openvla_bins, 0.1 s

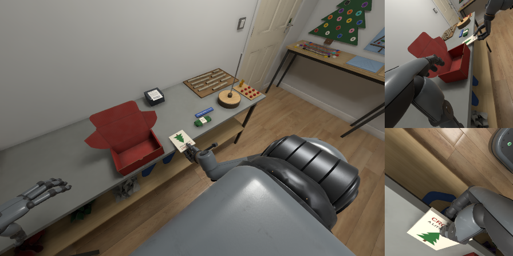R -24 113 765, -59 -50 64, 11 73 67, 7, tips 17 32 124, 24 54 125, 6 55 125, -13 55 121. L -468 271 416, 9 47 88, -42 82 -39, 96, tips 17 37 107, 32 -130 106, 6 -131 107, -20 -130 104. Base. Head -37 52. Camera 1468, 0 -62 -78

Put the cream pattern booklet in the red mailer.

128 117 114 128 128 128 0 128 133 126 128 126 127 128 126 127 128 128 128 128 128 128 128 128 128 255 128 128 128 128 128 128 128 128 128 128 128 128 128 128 128 128 128
